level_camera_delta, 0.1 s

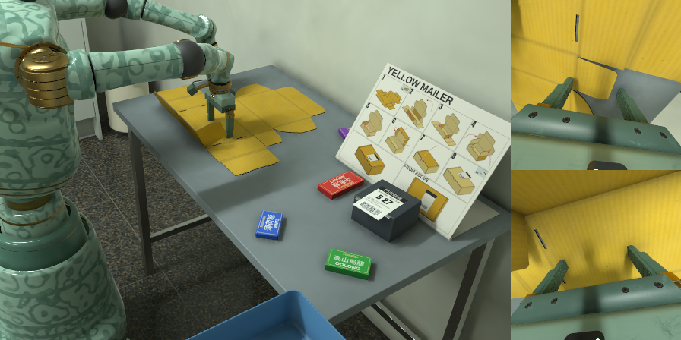R -84 849 1488, 0 100 0, -51 0 86, 110. L -102 838 1727, 25 96 -14, -48 25 84, 80. Base. Camera 864, 2 56 83, 100 -3 0

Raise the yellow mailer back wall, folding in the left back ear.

R499508499500499500501 L508497490499500499500 B500500500
